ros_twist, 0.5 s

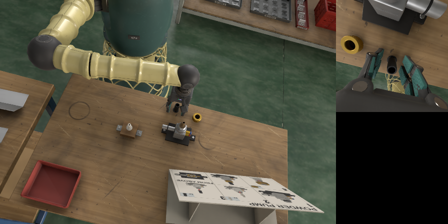R 611 210 24, 0 0 -100, -21 -98 0, 52. Base. Camera 1119 47 964, -45 12 -88, -1 99 14

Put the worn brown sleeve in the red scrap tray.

twist: {linear: {x: 0.017, y: 0.002, z: 0.148}, angular: {x: 0.00, y: 0.00, z: 0.00}}
gripper: {position: 0.052}
cmd_vel: {linear: {x: 0.000, y: 0.000}, angular: {z: 0.000}}
